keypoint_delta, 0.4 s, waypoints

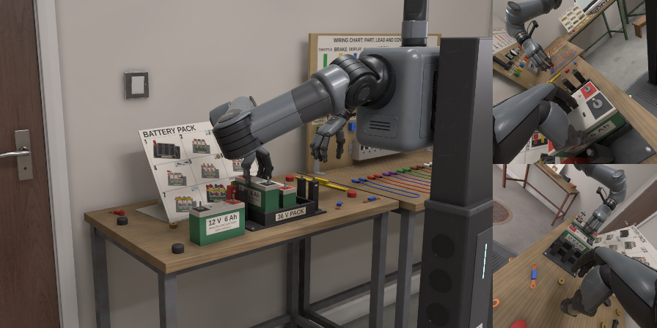R 284 388 1862, 0 100 0, -80 0 -60, 56, tips 17 10 124, 27 83 125, 6 83 125, -16 83 122. L 29 412 1639, 0 100 0, -80 0 -60, 45, tips 17 -16 124, 26 -77 125, 6 -77 125, -15 -78 121. Base. Camera 538, 0 22 98, 100 0 0

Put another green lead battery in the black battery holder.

R501499500497500496505500500t499498500i500500500m500501500r500500500 L502503499511500510488501492t504459486i498525493m500515496r500506499 B500500500
